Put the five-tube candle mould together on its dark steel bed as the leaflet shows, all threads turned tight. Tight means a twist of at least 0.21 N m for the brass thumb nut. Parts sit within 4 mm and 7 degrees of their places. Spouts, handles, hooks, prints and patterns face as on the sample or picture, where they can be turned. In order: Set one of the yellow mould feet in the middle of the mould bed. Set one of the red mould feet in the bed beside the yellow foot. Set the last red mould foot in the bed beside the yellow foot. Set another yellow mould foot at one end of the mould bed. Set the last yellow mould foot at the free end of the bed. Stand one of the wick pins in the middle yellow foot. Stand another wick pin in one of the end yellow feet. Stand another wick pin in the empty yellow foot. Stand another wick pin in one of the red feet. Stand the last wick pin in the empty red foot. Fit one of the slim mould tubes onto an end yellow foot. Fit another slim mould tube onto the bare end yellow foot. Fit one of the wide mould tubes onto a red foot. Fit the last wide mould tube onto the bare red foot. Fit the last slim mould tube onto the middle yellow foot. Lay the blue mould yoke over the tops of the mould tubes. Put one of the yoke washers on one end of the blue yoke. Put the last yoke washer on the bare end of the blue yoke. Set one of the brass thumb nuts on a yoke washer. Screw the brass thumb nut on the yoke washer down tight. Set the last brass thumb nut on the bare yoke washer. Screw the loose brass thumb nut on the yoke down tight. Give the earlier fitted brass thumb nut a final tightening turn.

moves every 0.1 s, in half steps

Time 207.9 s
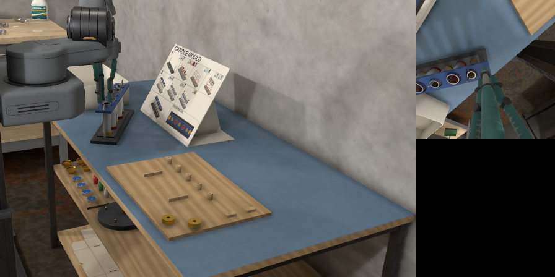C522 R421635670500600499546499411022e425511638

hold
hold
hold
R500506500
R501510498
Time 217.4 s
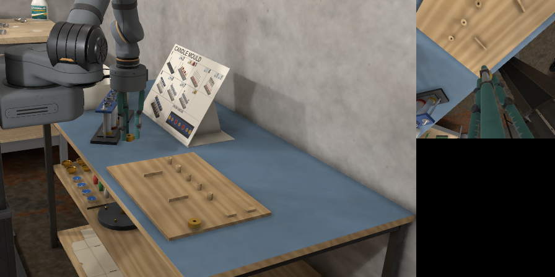C522 R449640610501600500547499412030e445512586

R456480599
R454478594501500503500
R454478594
R456480599
R456482599
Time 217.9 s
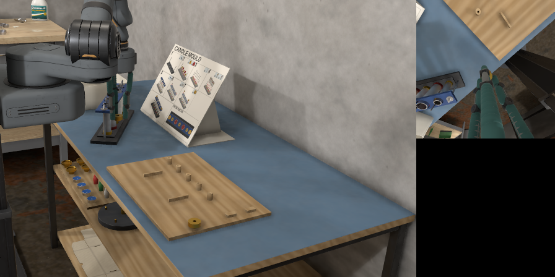C522 R438635633499600499547500412030e439514600

R453482596
R453484596
R455486597
R457494591
R463502580e479534550
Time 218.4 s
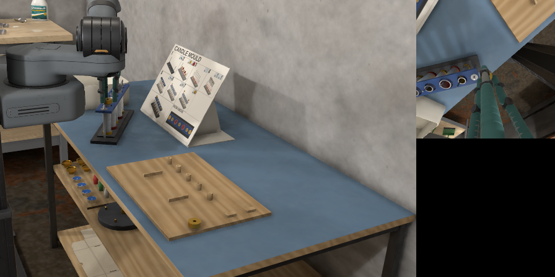C522 R424631662499600499547499412030e433520617

R473510554
R486514529
R496510511
hold
R501500498
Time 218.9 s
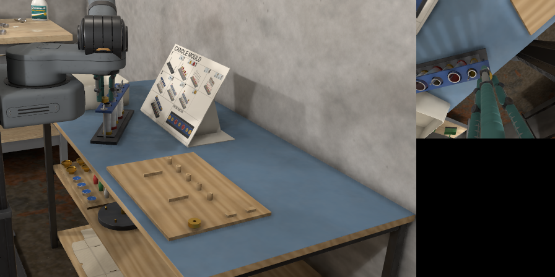C522 R421633670499600500547500412030e431525623

hold
hold
R500500500
R500504500
R501512498
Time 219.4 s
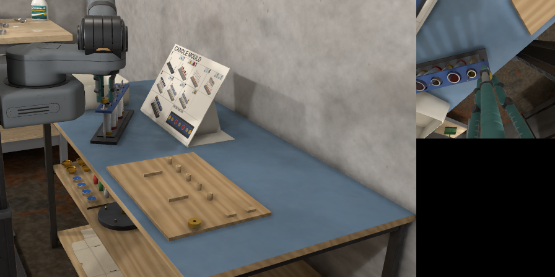C522 R421634670499600500547500412030e431525623

R501516498
R501516498
R502512501
hold
hold
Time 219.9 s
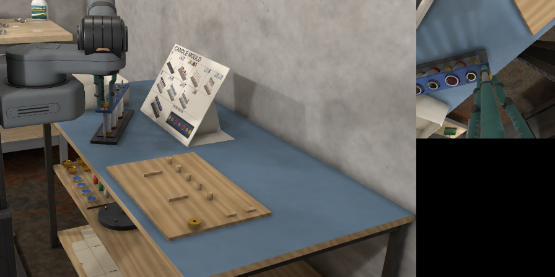C522 R421637670499600500547500412030e431527624

hold
R500498500500476500500
R500498500500448500500
R500500500500424500500
R500500500500406500500
